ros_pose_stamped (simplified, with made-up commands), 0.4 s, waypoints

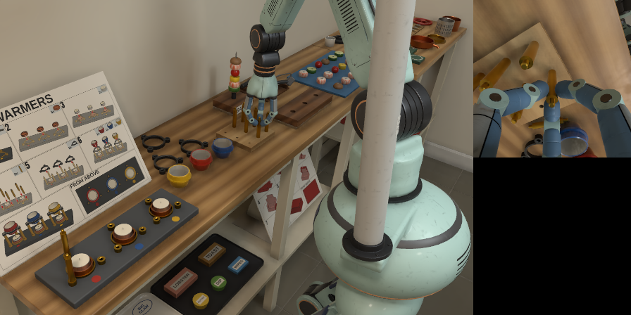R 377 -165 74, -1 1 -100, -49 87 1, 9, tips 0 -13 146, 11 6 146, -12 6 146. Base. Camera -229 873 737, 45 -70 -55, -81 -58 6
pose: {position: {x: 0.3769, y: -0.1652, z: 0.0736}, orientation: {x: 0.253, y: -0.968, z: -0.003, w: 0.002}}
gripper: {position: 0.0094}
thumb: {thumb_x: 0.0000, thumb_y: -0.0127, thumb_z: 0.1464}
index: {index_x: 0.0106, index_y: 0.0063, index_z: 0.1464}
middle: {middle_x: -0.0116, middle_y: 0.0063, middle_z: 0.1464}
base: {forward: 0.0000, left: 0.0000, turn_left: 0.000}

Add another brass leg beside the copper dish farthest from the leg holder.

pose: {position: {x: 0.3769, y: -0.1652, z: 0.0790}, orientation: {x: 0.253, y: -0.968, z: -0.003, w: 0.002}}
gripper: {position: 0.0000}
thumb: {thumb_x: 0.0000, thumb_y: -0.0039, thumb_z: 0.1415}
index: {index_x: -0.0010, index_y: -0.0006, index_z: 0.1397}
middle: {middle_x: 0.0002, middle_y: -0.0005, middle_z: 0.1394}
base: {forward: 0.0001, left: 0.0001, turn_left: 0.000}
